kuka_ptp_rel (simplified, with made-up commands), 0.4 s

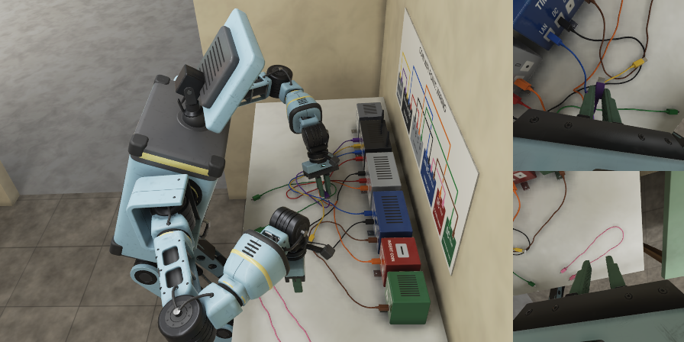R joints 115 79 -81 131 95 -97 53, 366 -353 1021, 6 -1 -100, -1 -100 1, 28. L joints 103 44 -94 116 76 -63 7, 459 116 886, 14 -32 -94, -92 -40 0, 14. Torso joints 437. Base. Camera 393 -1103 2042, -10 75 -65, 99 5 -9

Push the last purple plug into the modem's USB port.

R: PTP_REL {A1 0.21, A2 0.00, A3 0.16, A4 0.02, A5 0.17, A6 -0.17, A7 0.04}
L: PTP_REL {A1 -0.35, A2 14.30, A3 1.02, A4 -1.04, A5 2.77, A6 1.96, A7 -5.35}
L: GRIP(0.0)
SET_torso({t1 -1.0})
